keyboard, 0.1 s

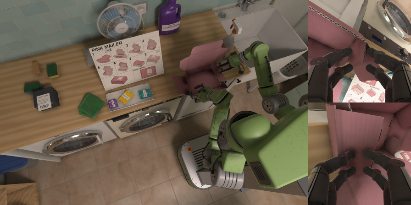R 445 1014 636, -55 83 2, -77 -51 -38, 13, tips 18 -14 146, 18 15 147, -18 14 147, -18 -15 147. L 281 1030 472, -31 82 49, -65 19 -74, 26, tips 18 21 147, 18 -21 146, -18 -21 146, -18 21 147. Base. Camera 2021, 2 93 36, 100 -2 0

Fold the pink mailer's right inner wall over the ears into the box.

R> z12 L> a5 f6 w2
